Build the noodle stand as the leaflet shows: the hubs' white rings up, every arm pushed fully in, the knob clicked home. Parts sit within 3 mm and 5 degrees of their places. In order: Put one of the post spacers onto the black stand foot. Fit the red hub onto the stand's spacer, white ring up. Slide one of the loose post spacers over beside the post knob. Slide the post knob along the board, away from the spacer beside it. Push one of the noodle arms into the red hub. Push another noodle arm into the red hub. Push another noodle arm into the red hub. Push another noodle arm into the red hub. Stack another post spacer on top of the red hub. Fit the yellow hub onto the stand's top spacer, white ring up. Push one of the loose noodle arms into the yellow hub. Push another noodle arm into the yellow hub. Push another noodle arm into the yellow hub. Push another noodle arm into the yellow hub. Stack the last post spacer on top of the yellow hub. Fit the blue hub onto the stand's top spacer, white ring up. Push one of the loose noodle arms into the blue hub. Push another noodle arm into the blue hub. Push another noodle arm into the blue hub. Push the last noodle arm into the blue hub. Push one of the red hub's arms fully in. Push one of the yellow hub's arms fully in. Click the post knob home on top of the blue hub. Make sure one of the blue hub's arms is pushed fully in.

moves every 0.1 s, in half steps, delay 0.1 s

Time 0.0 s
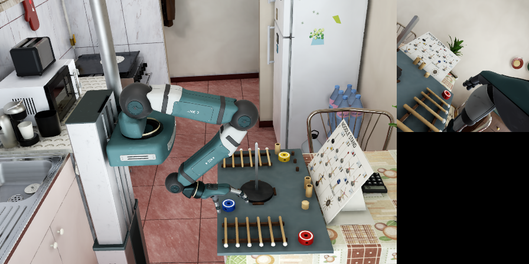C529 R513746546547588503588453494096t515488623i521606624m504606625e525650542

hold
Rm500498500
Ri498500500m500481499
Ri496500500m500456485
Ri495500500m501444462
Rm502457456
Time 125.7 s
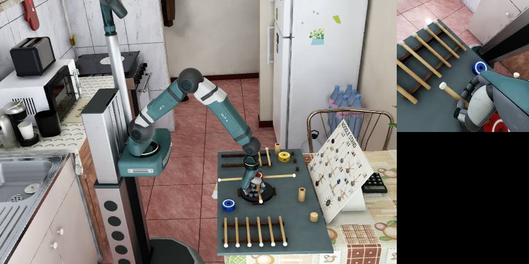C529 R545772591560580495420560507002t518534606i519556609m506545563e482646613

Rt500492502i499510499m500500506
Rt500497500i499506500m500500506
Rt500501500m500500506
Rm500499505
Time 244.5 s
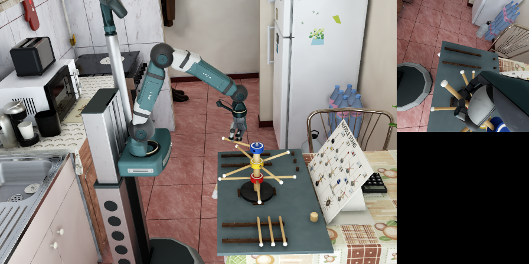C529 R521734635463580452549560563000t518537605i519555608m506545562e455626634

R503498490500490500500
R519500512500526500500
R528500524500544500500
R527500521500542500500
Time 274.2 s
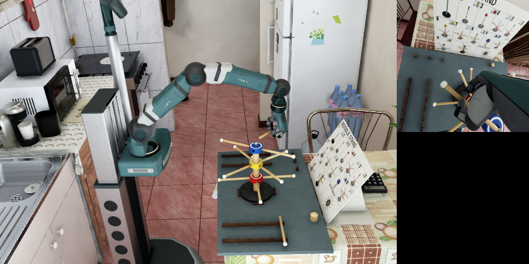C529 R563730645447576538557565449000t518537605i519554608m507545563e486648633

R489532508500488487500
R490516493501498494500
hold
hold
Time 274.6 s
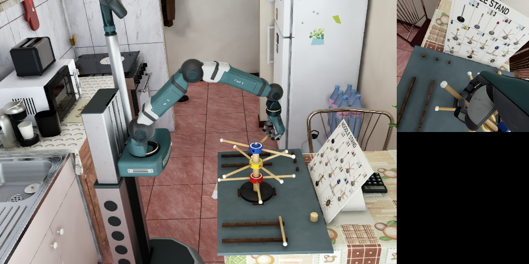C529 R561736648450580534566560455000t518537605i519554608m507545563e484645636

hold
hold
R496498494
R494498490
R491500486
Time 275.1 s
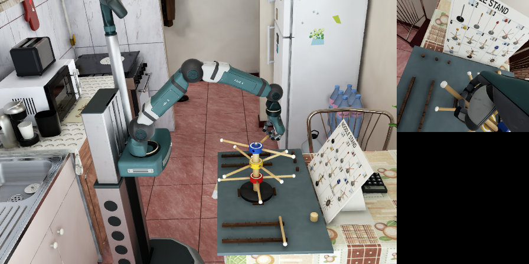C529 R561736648450580534566560455000t518537605i519554608m507545563e483645635

R491500486
R493496492
R497494496
R497492496
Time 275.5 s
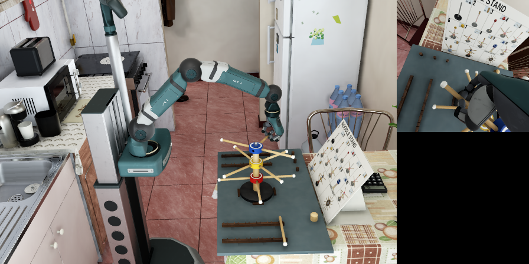C529 R560735645450580534566560455000t518537605i519554608m507545563e482644634

R496492495500496500500
R485494503500480500500t502520488i505479483
R476496508500470500500
R491496500500492500500
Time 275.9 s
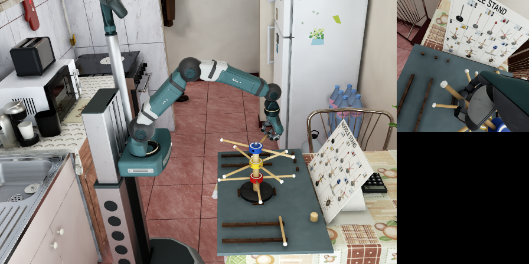C529 R558734646448580531569560459000t518537605i519554608m507545563e481643634

R514498485500526500500
R527500473500544500500
R524500474500542500500
R503498490500510500500
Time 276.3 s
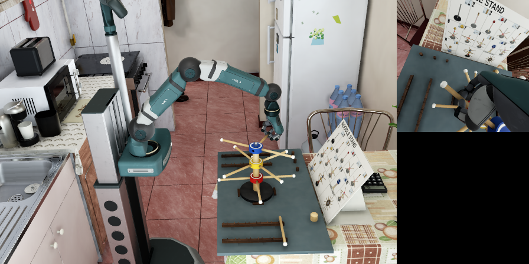C529 R560734644452580536564560453000t518537605i519554608m507545563e481643634

R480500508500476500500
R467500517500456500500
R469498513500458500500
R492498498500490500500
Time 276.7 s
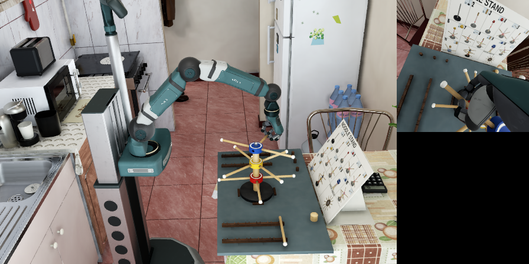C529 R558734645449580531568560458000t518537605i519554608m507545563e480642634

R515500483500526500500
R524500474500544500500
R522500475500542500500
R501498489500510500500
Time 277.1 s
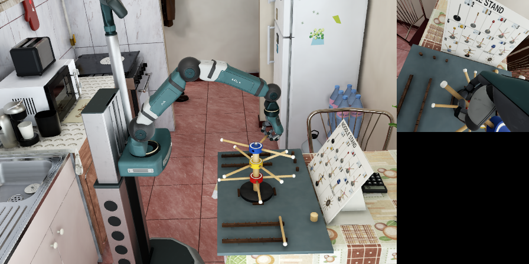C529 R560734644452580536564560453000t518537605i519554608m507545563e481643633

R481500506500476500500
R470500514500458500500
R471498512500460500500
R492498498500490500500
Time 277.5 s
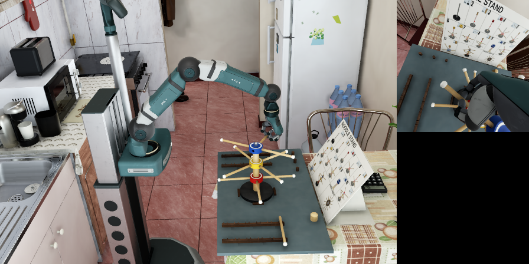C529 R558734644449580531568560458000t518537605i519554608m507545563e480642634

R513500484500524500500
R524500476500544500500
R520500474500542500500
R503498490500510500500
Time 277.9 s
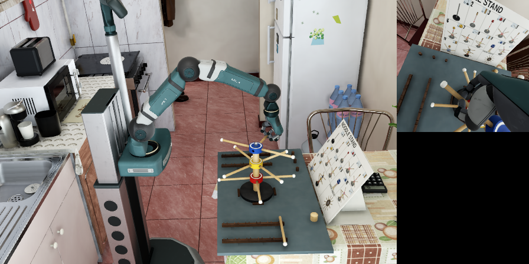C529 R559734643452580536564560452000t518537605i519554608m507545563e481642633

R483500507500476500500
R469500516500456500500
R471498512500458500500
R492498498500490500500
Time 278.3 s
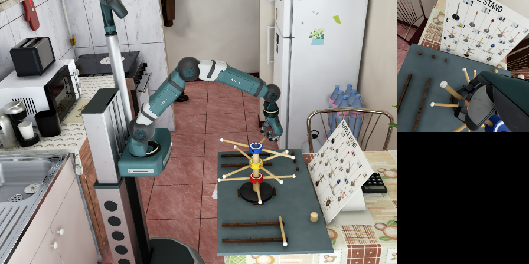C529 R557734643449580531568560458000t518537605i519554608m507545563e480642633

R514500485500526500500
R524500476500544500500
R519500476500542500500
R502500492500510500500t502519489i505479482
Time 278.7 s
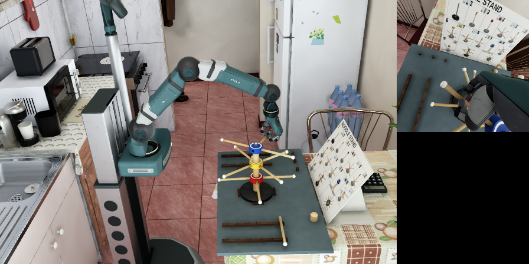C529 R559734642452580536565560453000t518537605i519554608m507545563e480642633

R483498507500476500500
R472498515500458500500
R474498511500460500500
R492500498500490500500
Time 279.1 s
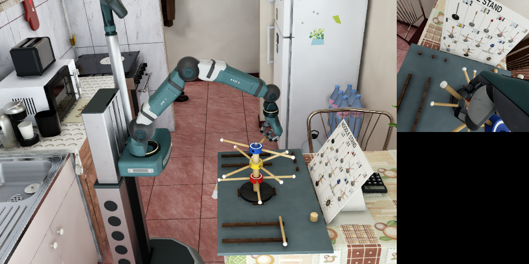C529 R557734643449580531568560458000t518537605i519554608m507545563e479641633

R512500486500524500500
R519500481500538500500
R514498482500532500500
R501498494499508502500
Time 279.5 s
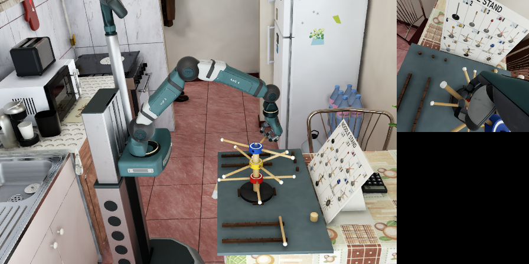C529 R558734642452580535565560454000t518537605i519554608m507545563e480642633

R489498503499486502500
R489498503500484500500
hold
R499498502
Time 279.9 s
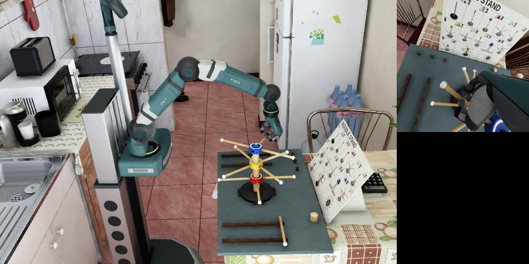C529 R558734642451580534566560455000t518537605i519554608m507545563e480642633

R503498504
R502500505
R502500505
R503500504
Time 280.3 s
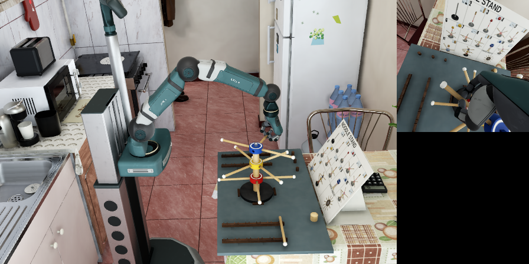C529 R558733643450580534566560455000t517537605i519554608m507545563e480642633

hold
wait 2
Rt503519490i505479481
hold
hold
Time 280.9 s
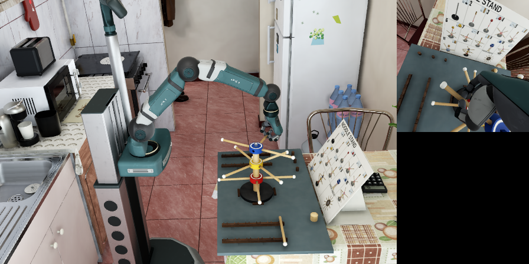C529 R558733643450580534566560455000t517537605i519554608m507545563e480642633

R502498496500504500500
R503496490500508500500
R504494493
R504494497500502500500t503515492i504483486
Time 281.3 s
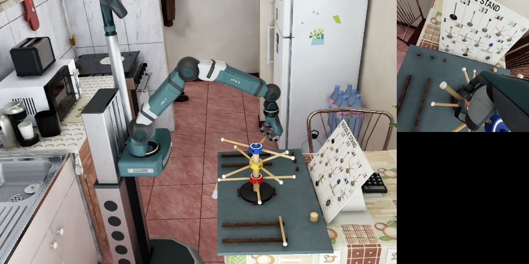C529 R558733642451580535565560453000t517537605i519554608m507545563e480642633

R503496499t501505498i501494496
Rt500499500i500501500
Rt500497500i500503500
Rt500495500i500505500
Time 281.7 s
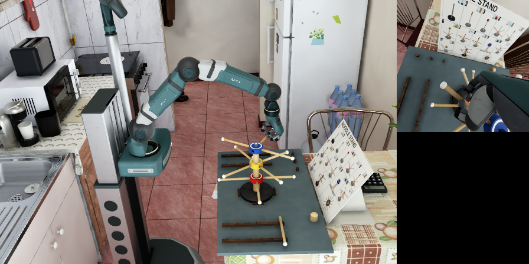C529 R559732642452580536564560453000t517536606i519555608m507545563e480642633

Rt500491500i499511499m500499505
Rt500493502m500498507
Rt500497501i499506500m500499509
Ri499501500
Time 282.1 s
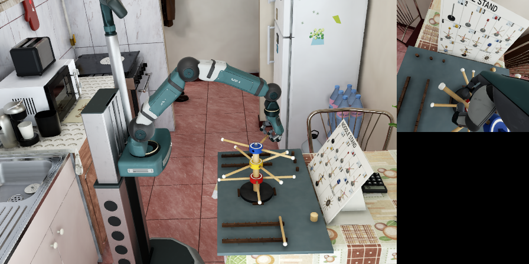C529 R559732642452580536564560453011t517528606i518565607m507543567e480642633

Rm499501504
hold
hold
R501498498m500500501
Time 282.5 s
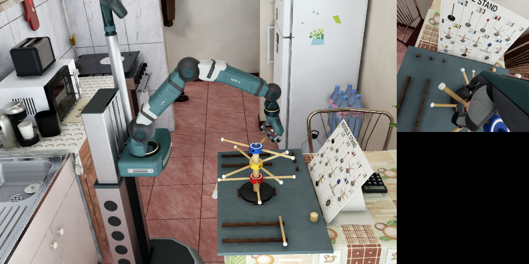C529 R559732642452580536564560453012t517528607i517566608m506544573e480642633

R510484494500502500500
R516470486500504500500
R517466471500512500500
R512468455501524498500t500501500
